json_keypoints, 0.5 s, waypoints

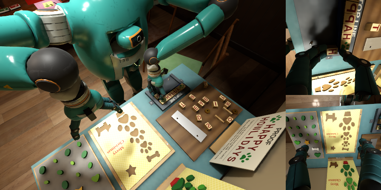R 371 -289 264, 0 0 -100, 0 100 0, 126, tips 0 -75 146, 12 74 147, -12 74 147. L 327 21 45, 25 -1 -97, 97 0 25, 30, tips 0 23 146, 12 -24 147, -12 -24 147. Base. Camera 587 -270 664, -43 32 -85, 63 78 -3
{"right": {"points": [371.3, -289.4, 384.1, 371.1, -362.4, 264.0, 371.3, -216.3, 264.2], "thumb": [0.0, -74.9, 145.6], "index": [11.5, 73.6, 146.7], "middle": [-11.5, 73.6, 146.7]}, "left": {"points": [297.4, 22.4, 160.9, 351.8, 21.3, 51.0, 302.9, 21.3, 38.4], "thumb": [0.0, 23.2, 145.6], "index": [11.5, -24.2, 147.0], "middle": [-11.5, -24.4, 147.3]}, "base": [0.0, 0.0, 0.000]}

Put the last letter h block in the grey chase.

{"right": {"points": [371.5, -289.4, 384.8, 371.4, -362.3, 264.7, 371.7, -216.2, 264.9]}, "left": {"points": [299.1, 22.4, 175.3, 359.3, 21.4, 67.0, 299.9, 21.4, 51.4], "thumb": [0.0, 28.3, 145.6], "index": [11.5, -29.3, 146.5], "middle": [-11.5, -29.5, 146.9]}, "base": [0.1, 0.0, 0.000]}
